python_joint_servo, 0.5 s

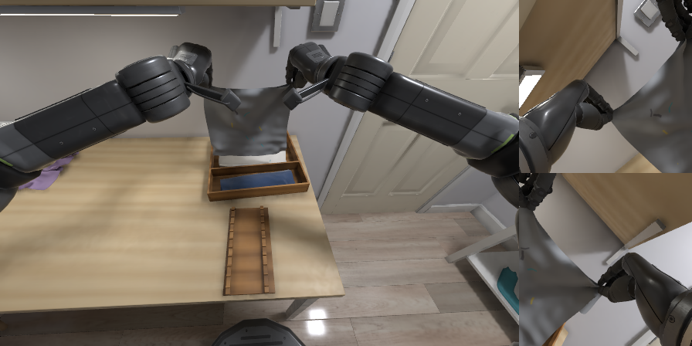R joints 106 43 -79 105 29 -53 55, 667 -121 320, 72 6 -69, 64 33 69, 0, tips 15 38 125, 22 50 125, 3 48 126, -13 47 122, -28 49 109. L joints 104 36 -75 109 22 -73 59, 648 97 324, 72 6 -69, -69 22 -69, 0, tips 15 -39 124, 21 -47 124, 4 -50 126, -12 -47 122, -28 -49 109. Torso joints 175. Base. Head -3 36. Camera 171 -9 495, 69 -4 -72, -5 -100 1
right.servo_j([1.854, 0.751, -1.381, 1.832, 0.508, -0.922, 0.960])
right.gripper.move(0.000)
right.move_thumb(0.015, 0.038, 0.125)
right.move_index(0.022, 0.050, 0.125)
right.move_middle(0.003, 0.048, 0.126)
right.move_ring(-0.013, 0.047, 0.122)
right.move_little(-0.028, 0.049, 0.109)
left.servo_j([1.810, 0.627, -1.301, 1.895, 0.387, -1.271, 1.036])
left.gripper.move(0.000)
left.move_thumb(0.015, -0.039, 0.124)
left.move_index(0.021, -0.047, 0.124)
left.move_middle(0.004, -0.050, 0.126)
left.move_ring(-0.012, -0.047, 0.122)
left.move_little(-0.028, -0.049, 0.109)
torso.move(0.175)
base.move(0.000, 0.000, 0.000)
head.move(-0.053, 0.629)

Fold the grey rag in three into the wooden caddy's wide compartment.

right.servo_j([1.853, 0.755, -1.380, 1.832, 0.508, -0.918, 0.960])
right.move_thumb(0.016, 0.051, 0.121)
right.move_index(0.021, 0.043, 0.123)
right.move_middle(0.004, 0.044, 0.124)
left.servo_j([1.810, 0.621, -1.302, 1.892, 0.387, -1.272, 1.035])
left.move_thumb(0.016, -0.050, 0.121)
left.move_index(0.020, -0.041, 0.123)
left.move_middle(0.004, -0.045, 0.124)
left.move_little(-0.028, -0.050, 0.109)
base.move(0.000, -0.001, 0.000)
head.move(-0.053, 0.631)
